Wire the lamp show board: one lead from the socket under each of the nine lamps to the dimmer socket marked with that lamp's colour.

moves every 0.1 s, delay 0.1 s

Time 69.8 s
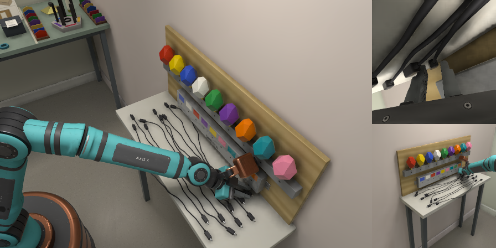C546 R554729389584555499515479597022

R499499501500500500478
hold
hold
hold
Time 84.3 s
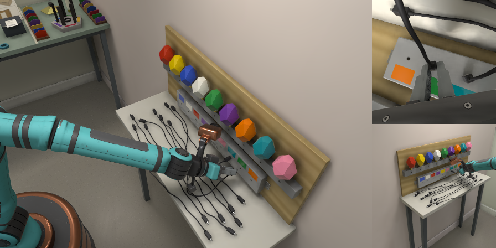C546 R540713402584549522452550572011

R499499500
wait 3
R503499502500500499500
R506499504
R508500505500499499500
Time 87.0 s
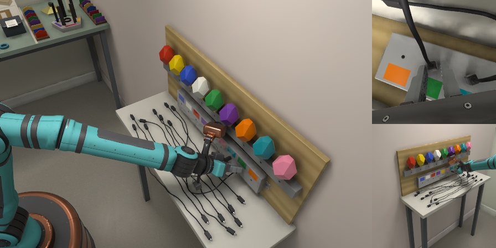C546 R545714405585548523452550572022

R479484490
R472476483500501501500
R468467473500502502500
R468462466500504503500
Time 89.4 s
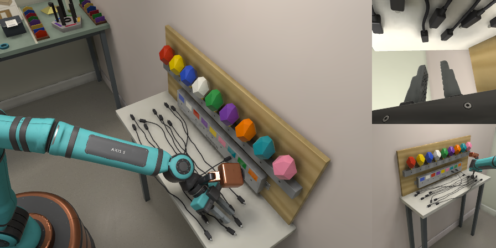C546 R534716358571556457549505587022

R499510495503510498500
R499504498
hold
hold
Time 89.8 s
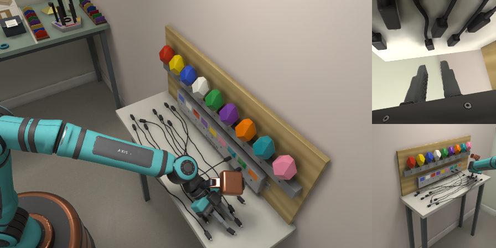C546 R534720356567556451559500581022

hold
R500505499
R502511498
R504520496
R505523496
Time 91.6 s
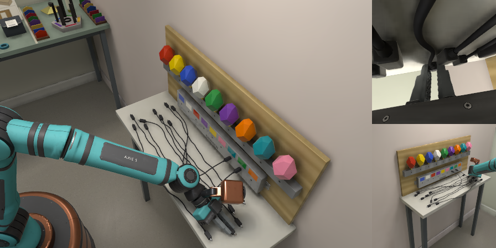C546 R535729354568556452558500581011

R499460502497493502500
R501450502495487503500
R504447502494483503500
R507450503493480503500
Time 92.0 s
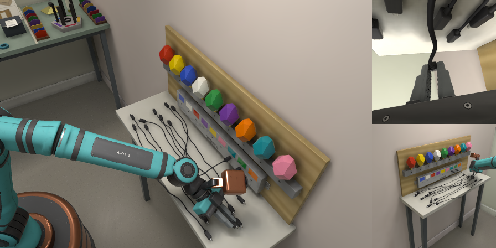C546 R536716355571556456550505587011

R508454504492479503500
R508461506491479503500
R506465508491478502500
R504471509491478502500
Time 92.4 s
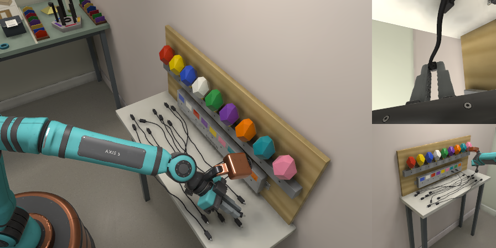C546 R538703356577555468530514594011

R502475510491478501500
R500481512491478501500
R500485514490478500500
R500489514491479499500
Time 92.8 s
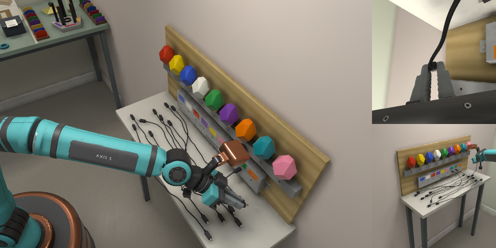C546 R540694360583554485501526596011

R500494515491480499500
R502499517492480498500
R503503519492480498500
R506509522492481498500
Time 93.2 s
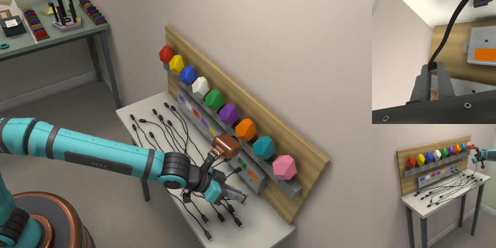C546 R540692365586552500478536591011

R509516526492481497500
R511525532492481497500
R511534537493482497500
R511538539495485497500
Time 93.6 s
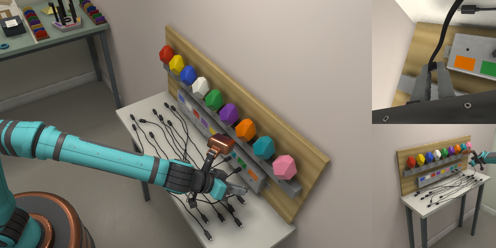C546 R543699374586550514460546580011

R510537538497490498500
R509531532498494499500
R507520524499497499500
R505509515
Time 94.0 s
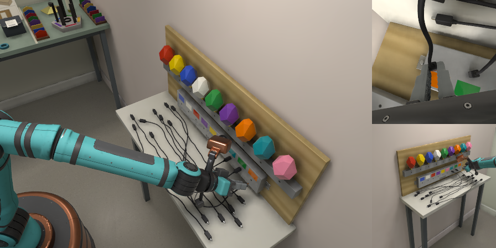C546 R547711386585549522453549573011

hold
hold
hold
hold
R499499501500499499500
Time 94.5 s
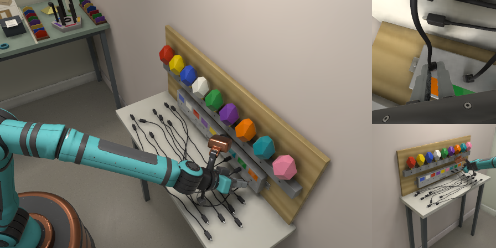C546 R548713389585548522452550572011

R500499501501499498500
R502499502501499498500
R504498503
R505498504
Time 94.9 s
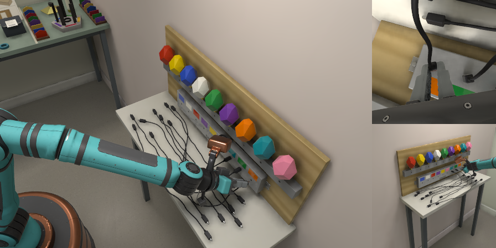C546 R548714390585547524452550572011

R505498505
R506499505
R507499506
R510500507501499499500
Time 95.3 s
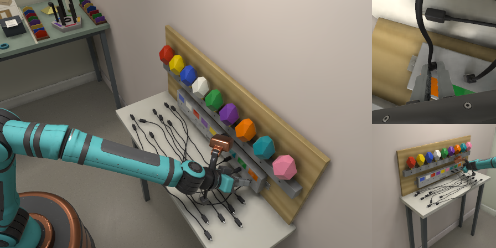C546 R550713391585547524452550572011

R513500508501499498500
R511499507
hold
hold
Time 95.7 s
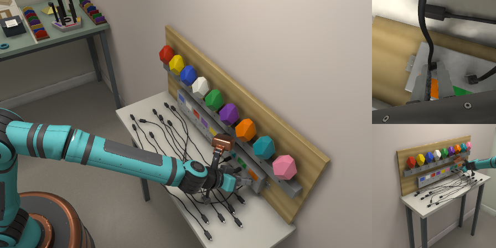C546 R552714392585546524452550572011

R503499502
R500498501500500500500
R499498500
R499498501500500500511
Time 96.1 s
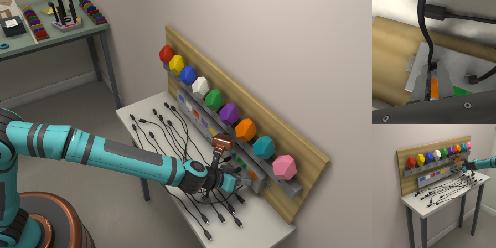C546 R552714392585546524452550572011

hold
hold
hold
hold
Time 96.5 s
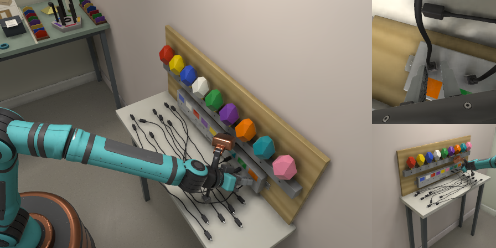C546 R552714392585547524452550572022

R494496499
R489493497
R480484491
R474477485499501501500
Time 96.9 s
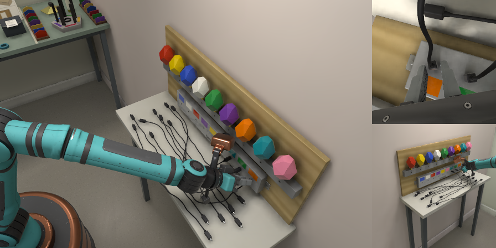C546 R551713392585546524452550572022

R472467477499504503500
R472461471499507504500
R474459466500511505500
R475461465502514505500
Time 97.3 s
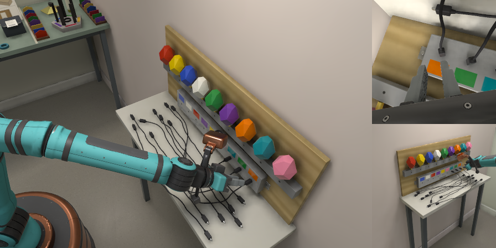C546 R542703385585549521454549574022

R478469469504517505500
R481476474505519503500
R485485480506520502500
R487490485506520500500
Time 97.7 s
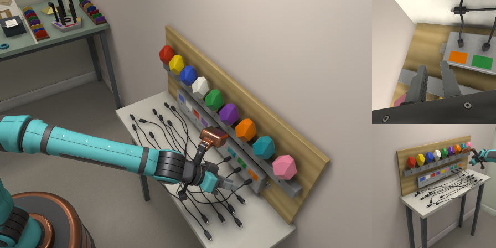C546 R535692374584553507465544583022

R488496488507520500500
R489499492507520499500
R490501494507520498500
R490504495507521498500
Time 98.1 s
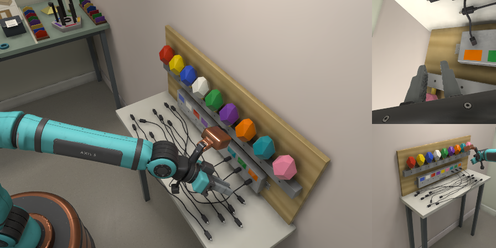C546 R531690369584554492486536592022

R489506496507522498500
R489508497507523497500
R488509498507523497500
R487512499507523497500
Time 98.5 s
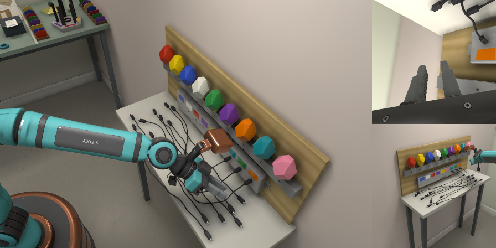C546 R527693367581554475511528595022

R485514499507523497500
R484516500507523497500
R483518500507523497500
R482520500507523496500
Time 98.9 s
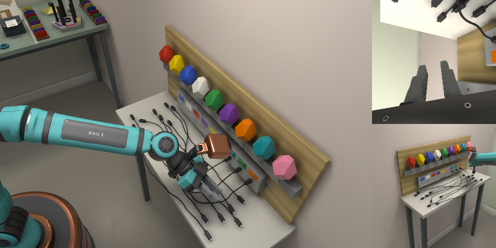C546 R523698367573554459537519591022

R482523500506523496500
R482526499506523496500
R484529500506522496500
R486532500505522495500
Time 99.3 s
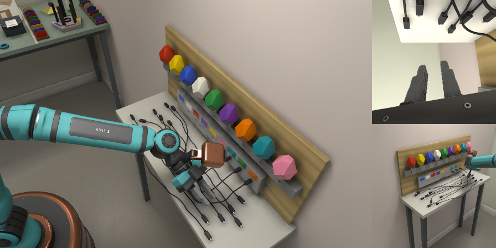C546 R517706367562555444561510578022

R489532500505520495500
R493529500503516496500
R496520500502511498500
R497511500
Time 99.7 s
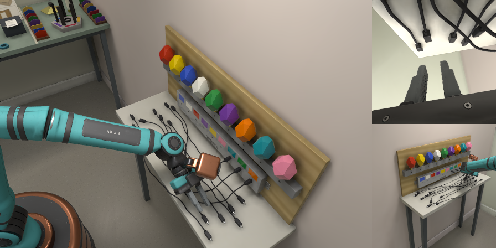C546 R513717367551556434579501562022

hold
hold
hold
hold
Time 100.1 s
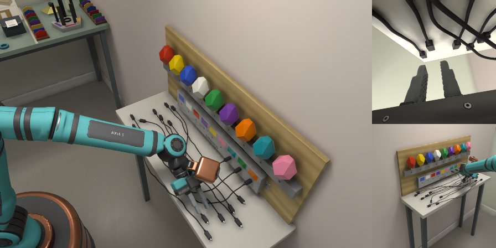C546 R513720367548556432582500558022

hold
hold
R500498499
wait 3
R500505498
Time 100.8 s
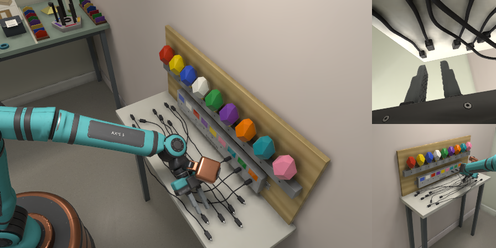C546 R513720366548556432582500558022

R501511496
R502520494
R503523494
R502520496
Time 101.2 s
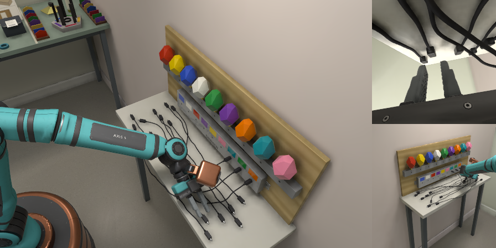C546 R513725365548556432582500558022

R501514498
hold
hold
hold
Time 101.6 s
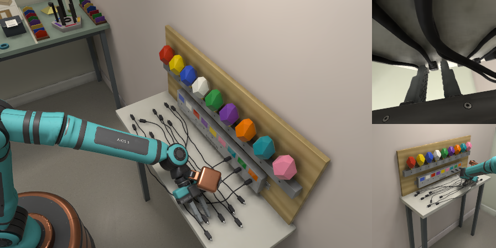C546 R514730364548556432582500558022

R499499500500500500478
hold
hold
hold
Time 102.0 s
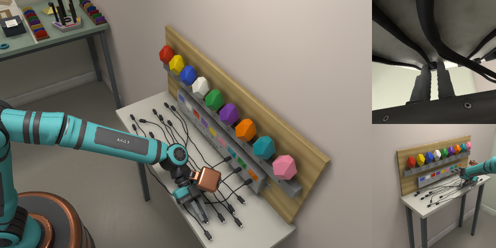C546 R514730364548556432582501558011

R499498500
R499494501
R499487501500499500500
R498475502500496500500
R498464503499492501500
R499458505498487501500
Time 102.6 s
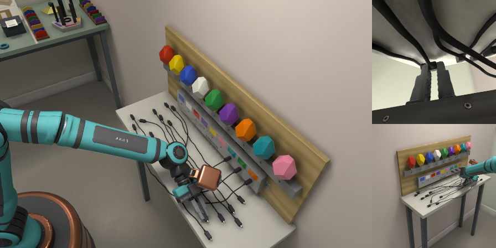C546 R514728365548556432581501558011

R502458506497483502500
R504463508497479503500
R506469509496478503500
R506474510496477502500
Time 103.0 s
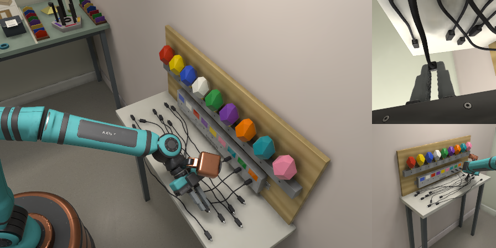C546 R515713367559555441568505573011

R507478511496477502500
R507480512496477502500
R508480514496477503500
R507480515496477502500
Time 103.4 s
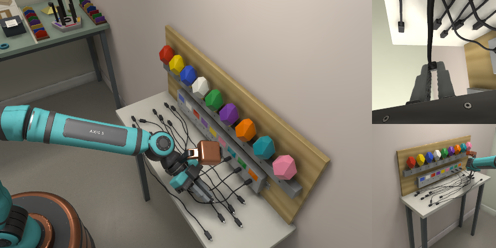C546 R517705370571555456546511588011

R506480516496477502500
R505479517496477502500
R505478519495477502500
R505479521495477502500
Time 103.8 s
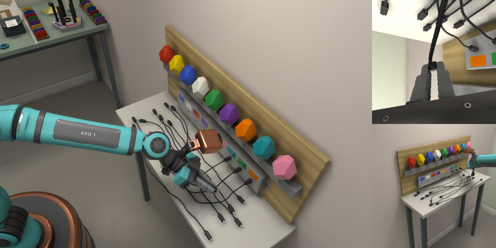C546 R520699376579555474520517597011

R505481522495477501500
R504483523495478500500
R503486524495478499500
R502490526496478499500
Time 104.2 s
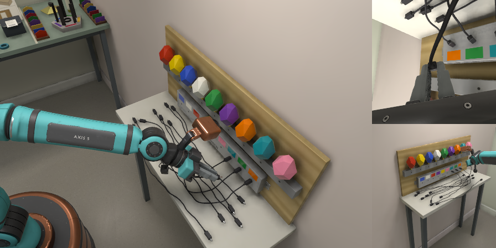C546 R522692383583556493493523597011

R502494529496478498500
R502500534496478497500
R502508540496479496500
R501518545497480496500
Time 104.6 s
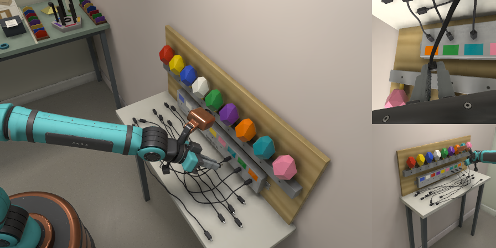C546 R522690391583555509472528592011

R499528549498483496500
R498536550499487496500
R497540550500490497500
R498540545500493498500
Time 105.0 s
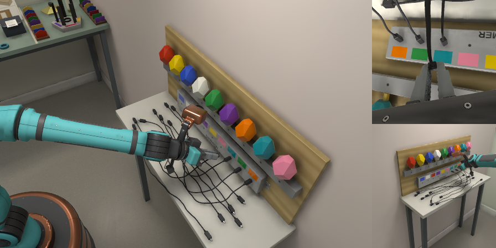C546 R523697407582551525454533582011

R501535539501496498500
R503525528
R505514519
R504505509500499500500
